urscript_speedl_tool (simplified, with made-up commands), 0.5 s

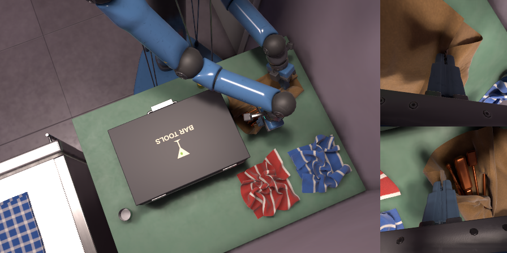R 261 1247 305, -9 100 0, -38 -4 92, 2. L 374 1320 472, 37 87 -34, 64 -50 -58, 2. Base. Camera 1339, 0 97 22, 100 0 0

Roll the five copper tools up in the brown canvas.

right: speedl(in_tool([0.000, 0.000, 0.000, 0.00, 0.00, 0.00]), a=5)
right: rq_move(255)
left: speedl(in_tool([-0.006, 0.031, -0.029, 0.16, -0.04, 0.18]), a=5)
left: rq_move(255)
set_base([0.000, 0.000, 0.000])
